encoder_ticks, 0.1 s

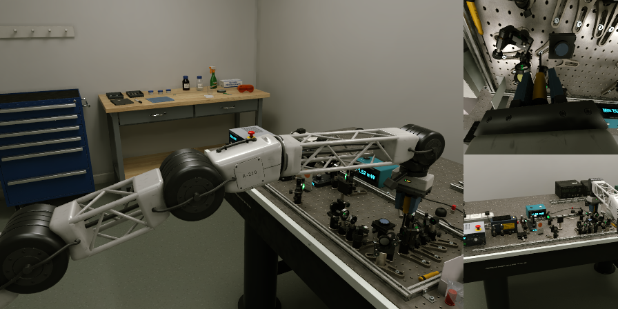R joints -38 60 5 26 0 88 155, 1007 762 126, 0 0 -100, -89 45 0, 28. Camera 844 -253 618, -32 88 -35, 94 35 0
1620,2735,2106,2349,2048,3050,3808,28

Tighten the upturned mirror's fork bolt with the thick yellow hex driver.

1620,2735,2105,2350,2048,3050,3546,28
